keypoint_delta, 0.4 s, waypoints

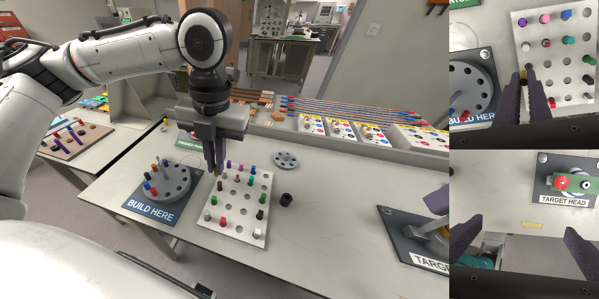R 340 180 68, 0 100 0, 93 0 -36, 128. L -22 287 242, 1 100 0, 95 -1 -32, 11. Base. Head 21 43. Camera 383, 0 68 73, 100 0 0

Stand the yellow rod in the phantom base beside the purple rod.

R500500500500500500500499500 L410513546493500501502500498 B500500500
